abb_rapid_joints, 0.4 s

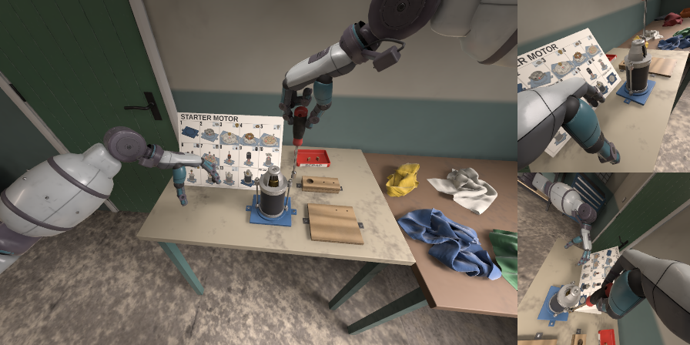R joints 145 49 -108 116 106 -47 -8, 645 -55 381, 17 -2 -99, 33 94 3, 12, tips 20 37 153, 23 81 155, 9 56 79. L joints 49 56 -22 116 80 -70 5, 618 244 126, -18 -25 -95, -81 58 0, 111, tips 21 8 153, 34 -123 155, 9 -124 154. Torso joints 465. Base. Camera 206 7 609, 73 7 -69, 9 -100 0
T_ROB_R: MoveAbsJ [145.0,48.5,-107.6,116.1,106.0,-47.0,-8.4], vmax, fine, tool0;
T_ROB_R: g_MoveTo 11.8;
T_ROB_R: Set_thumb [19.6,36.5,152.7];
T_ROB_R: Set_index [23.0,81.3,154.5];
T_ROB_R: Set_middle [8.9,56.1,78.6];
T_ROB_L: MoveAbsJ [49.1,56.2,-22.2,115.6,79.6,-70.4,5.5], vmax, fine, tool0;
T_ROB_L: g_MoveTo 110.7;
T_ROB_L: Set_thumb [20.9,7.5,152.9];
T_ROB_L: Set_index [33.6,-123.5,154.7];
T_ROB_L: Set_middle [8.9,-123.7,154.5];
Set_torso [465.2];
Set_base [0.0,0.0,0.0];

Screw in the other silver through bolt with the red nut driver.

T_ROB_R: MoveAbsJ [133.2,46.0,-95.8,104.6,129.8,-63.0,-55.7], vmax, fine, tool0;
T_ROB_R: g_MoveTo 0.4;
T_ROB_R: Set_thumb [26.0,78.5,134.7];
T_ROB_R: Set_index [31.1,40.0,135.6];
T_ROB_R: Set_middle [8.9,55.7,79.0];
T_ROB_L: MoveAbsJ [49.1,56.3,-22.2,115.5,79.7,-70.5,5.4], vmax, fine, tool0;
T_ROB_L: g_MoveTo 110.9;
T_ROB_L: Set_thumb [20.6,7.0,153.2];
T_ROB_L: Set_index [33.4,-123.6,154.8];
T_ROB_L: Set_middle [9.0,-123.6,154.5];
Set_base [-0.1,0.0,0.0];
